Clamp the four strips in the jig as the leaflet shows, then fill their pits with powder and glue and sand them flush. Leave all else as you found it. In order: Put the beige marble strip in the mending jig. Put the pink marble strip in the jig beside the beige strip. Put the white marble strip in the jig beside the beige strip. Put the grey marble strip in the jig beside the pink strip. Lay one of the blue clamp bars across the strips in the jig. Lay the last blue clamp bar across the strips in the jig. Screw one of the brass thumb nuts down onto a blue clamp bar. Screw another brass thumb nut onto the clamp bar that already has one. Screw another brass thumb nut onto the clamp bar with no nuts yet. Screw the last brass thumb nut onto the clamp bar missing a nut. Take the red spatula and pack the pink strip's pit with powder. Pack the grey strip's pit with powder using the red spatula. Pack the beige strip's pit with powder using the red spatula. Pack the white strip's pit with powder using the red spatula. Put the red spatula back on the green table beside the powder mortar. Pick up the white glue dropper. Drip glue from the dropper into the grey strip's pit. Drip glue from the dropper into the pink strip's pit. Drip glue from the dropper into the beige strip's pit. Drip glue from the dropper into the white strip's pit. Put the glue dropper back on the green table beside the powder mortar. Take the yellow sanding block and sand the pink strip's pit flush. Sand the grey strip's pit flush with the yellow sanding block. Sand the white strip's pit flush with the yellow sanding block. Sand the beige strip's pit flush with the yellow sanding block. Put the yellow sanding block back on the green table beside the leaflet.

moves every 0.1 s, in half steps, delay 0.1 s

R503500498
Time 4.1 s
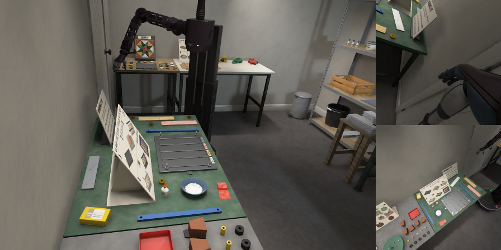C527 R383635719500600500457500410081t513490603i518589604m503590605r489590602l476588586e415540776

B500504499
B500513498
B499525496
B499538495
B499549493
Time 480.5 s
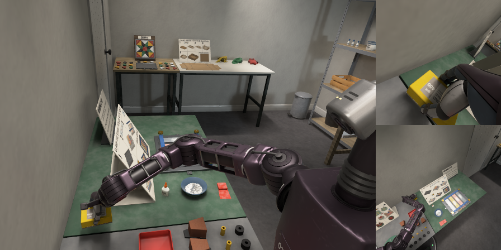C527 R435668399484598492450499587053t520511605i517578607m502575605r489573602l477573592e510611420

R482522536500538500500e474502467
R482524534500536500500e478506465
R485524530502530500500e480506466
R489528527502524500500t496537488l500501500e478504465
R494532519502516500500e483506470
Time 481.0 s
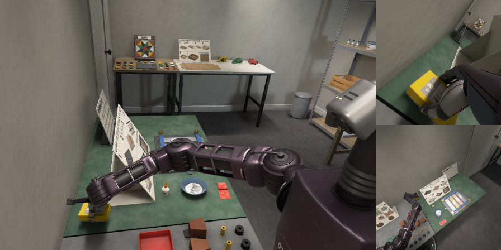C527 R430674409483599497480499598053t520511605i517578607m502575605r489573602l477573592e503612411

R496536514500508502500e489508477
R499538508e492514481
R501536506m501484497l500499501
R502528504
R502516502
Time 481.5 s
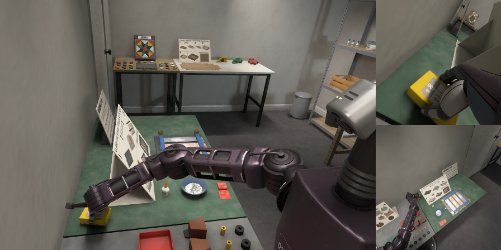C527 R428685413482598499487499599054t519511605i517578607m502575605r489573602l477574592e500615404

R502506498
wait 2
R502502498t498520497i500491501m501492500r500497500
Rt500501500i500499500m500500501r500500501
R502500498t500498500i500502500m500502500r500502500l500502499
Rt500496500i500504500m500504500r500504500l500504499
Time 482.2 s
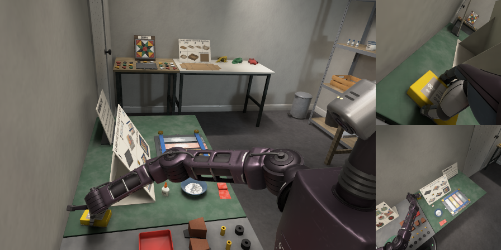C527 R428686413482598499487499599056t519509605i517579606m502576606r489574603l477573592e500615404

R502498498t498486499i500506499m500510500r500511499l499510496
Rt496480498i501506498m501512500l500510496
Rt495487499i501505498m501505499r501507500l500507497
Rt496496500m501499500r501502500l500504498
Rt498503501
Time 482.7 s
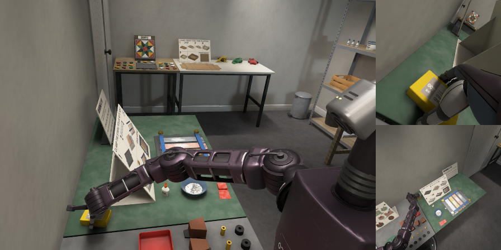C527 R428686413482598499487499599081t515491604i517585606m503587605r489585602l477582589e500615404

Rt499503501
Rl499502499
Rt499501500
hold
hold
hold
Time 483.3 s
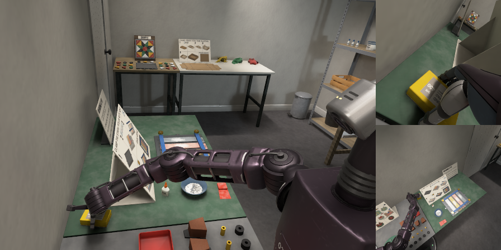C527 R428686413482598499487499599078t513494605i518585605m503585606r490585602l477583588e500615404

R502478498i500502500
R504458496i500499500
R509434489500498500500i500499500e506456533
R517422478500494500500t500498500i500501500m500502500r500502500l500503499e504438537
R533424459500482500500e509426543
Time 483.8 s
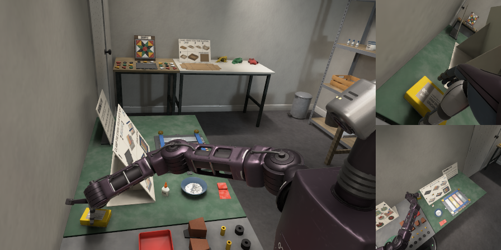C527 R429676412482598499486499599078t513494604i518585605m503585606r490585602l477583588e501611408

R553434442500470500500t500497499i500502499m500503499r500503500l500503498e517424546
R564442435500464498500m500502500l500502499e525428545
R566444433500464498500i500502500m500503500r500502500l500502499
R559448436500466498500t500499500m500502500
R553452442500470498500t500499500i500502500r500502500
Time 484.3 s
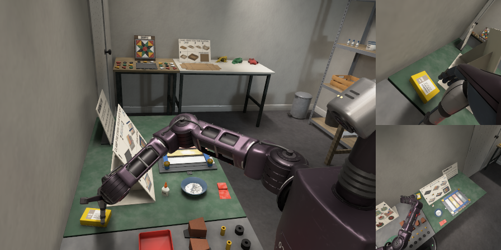C527 R444659395483598494458498591081t513491603i518588604m503589605r489589602l477588586e507592420

R541462454500476498500r500501500e509446507
R530474469498484498500e506460503
R516486484498492498500
hold
hold
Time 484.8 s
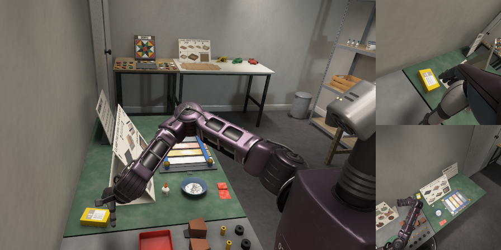C527 R450653389485598491447499585081t513490603i518589604m503589605r489590602l477588586e508584422

hold
hold
hold
hold
hold
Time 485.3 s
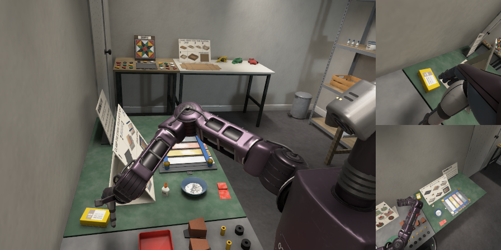C527 R450653389485598491447499585081t513490603i518589604m503589605r489590602l477588586e508584421

hold
hold
hold
hold
hold
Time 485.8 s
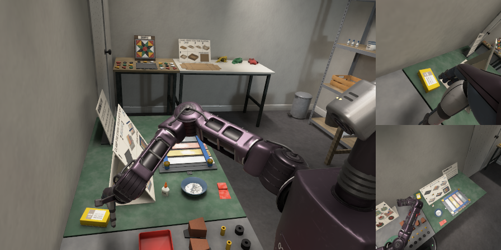C527 R450653389485598491447499585081t513490603i518589604m503589605r489590602l477588586e508584421

done
